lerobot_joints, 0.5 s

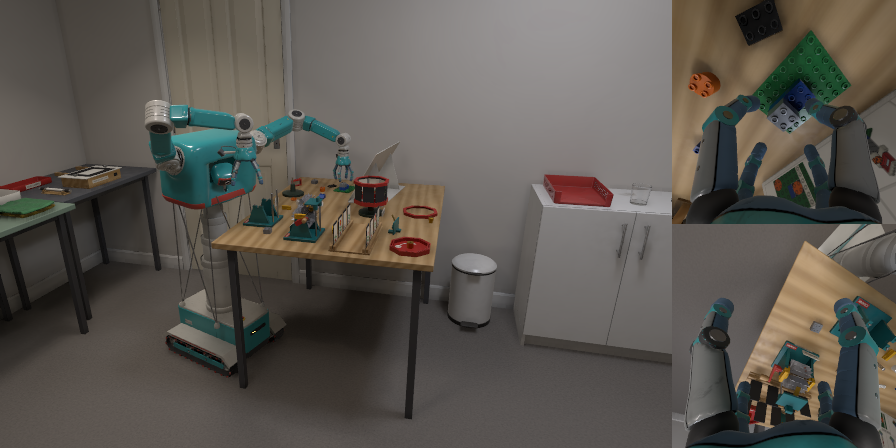R joints 130 64 -108 103 -54 81 144, 436 -209 273, -1 0 -100, 0 100 0, 126, tips 0 -73 123, 72 0 123, 0 72 123, -72 0 123. L joints 51 107 -70 86 -71 69 87, 348 657 77, -1 1 -100, -12 99 1, 65, tips 0 39 126, 43 0 126, 0 -40 126, -45 0 127. Torso joints 344. Base. Camera 1645 -1484 714, -50 80 -34, 85 53 0
{"right_j1.pos": 130.5, "right_j2.pos": 63.8, "right_j3.pos": -107.6, "right_j4.pos": 103.0, "right_j5.pos": -53.8, "right_j6.pos": 80.6, "right_j7.pos": 144.4, "right_grip.pos": 100, "right_thumb_x.pos": 0.0, "right_thumb_y.pos": -72.6, "right_thumb_z.pos": 123.2, "right_index_x.pos": 72.4, "right_index_y.pos": 0.0, "right_index_z.pos": 123.3, "right_middle_x.pos": 0.0, "right_middle_y.pos": 72.4, "right_middle_z.pos": 123.3, "right_ring_x.pos": -72.4, "right_ring_y.pos": 0.0, "right_ring_z.pos": 123.3, "left_j1.pos": 50.6, "left_j2.pos": 106.8, "left_j3.pos": -69.9, "left_j4.pos": 85.9, "left_j5.pos": -70.7, "left_j6.pos": 69.1, "left_j7.pos": 87.1, "left_grip.pos": 52, "left_thumb_x.pos": 0.0, "left_thumb_y.pos": 39.3, "left_thumb_z.pos": 125.8, "left_index_x.pos": 42.9, "left_index_y.pos": 0.0, "left_index_z.pos": 126.3, "left_middle_x.pos": 0.0, "left_middle_y.pos": -39.6, "left_middle_z.pos": 125.9, "left_ring_x.pos": -45.1, "left_ring_y.pos": 0.0, "left_ring_z.pos": 126.7, "t1.pos": 343.7, "forward.pos": 0.0, "left.pos": 0.0, "turn_left.pos": 0.0}

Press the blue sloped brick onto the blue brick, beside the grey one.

{"right_j1.pos": 130.5, "right_j2.pos": 63.8, "right_j3.pos": -107.6, "right_j4.pos": 103.0, "right_j5.pos": -53.8, "right_j6.pos": 80.6, "right_j7.pos": 144.4, "right_grip.pos": 100, "right_thumb_x.pos": 0.0, "right_thumb_y.pos": -72.5, "right_thumb_z.pos": 123.2, "right_index_x.pos": 72.3, "right_index_y.pos": 0.0, "right_index_z.pos": 123.3, "right_middle_x.pos": 0.0, "right_middle_y.pos": 72.3, "right_middle_z.pos": 123.3, "right_ring_x.pos": -72.3, "right_ring_y.pos": 0.0, "right_ring_z.pos": 123.3, "left_j1.pos": 50.5, "left_j2.pos": 106.8, "left_j3.pos": -69.9, "left_j4.pos": 85.9, "left_j5.pos": -70.7, "left_j6.pos": 69.0, "left_j7.pos": 87.1, "left_grip.pos": 100, "left_thumb_x.pos": 0.0, "left_thumb_y.pos": 72.9, "left_thumb_z.pos": 123.6, "left_index_x.pos": 94.6, "left_index_y.pos": 0.0, "left_index_z.pos": 109.8, "left_middle_x.pos": 0.0, "left_middle_y.pos": -72.1, "left_middle_z.pos": 123.7, "left_ring_x.pos": -95.5, "left_ring_y.pos": 0.0, "left_ring_z.pos": 108.6, "t1.pos": 343.8, "forward.pos": 0.1, "left.pos": 0.0, "turn_left.pos": 0.0}
